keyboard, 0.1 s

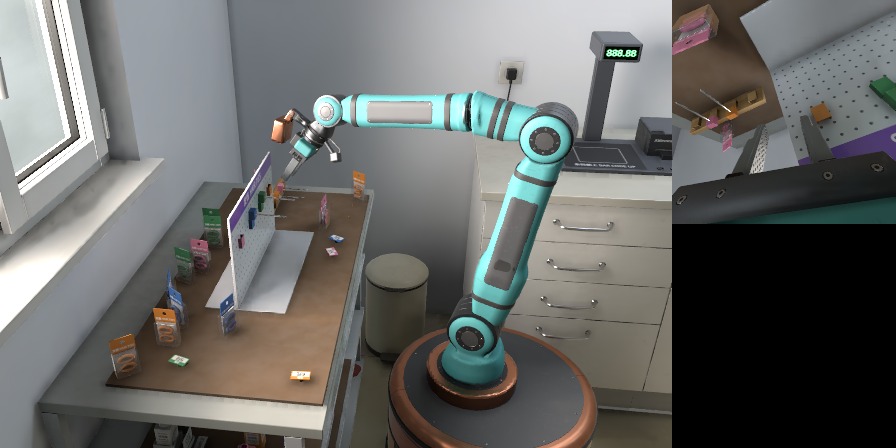R -140 747 1681, -56 82 6, -29 -13 -95, 42. Camera 1768, -1 48 88, 100 1 0

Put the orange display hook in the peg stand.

> a4 f15 w22 i1 q1 l1
